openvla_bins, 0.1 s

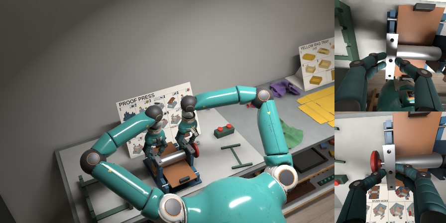R 92 149 1419, 0 77 64, -90 29 -34, 17, tips 0 -17 145, 12 17 147, -12 18 147. L -53 193 1361, 0 78 63, 89 -28 35, 17, tips 0 18 145, 12 -16 146, -12 -16 146. Base. Camera 1177, 0 -78 -63

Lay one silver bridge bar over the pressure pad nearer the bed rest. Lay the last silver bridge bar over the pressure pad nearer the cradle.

128 129 129 128 128 128 6 128 128 128 128 128 128 128 128 128 128 129 129 128 128 128 4 128 129 129 128 128 128 128 128 128 128 128 128
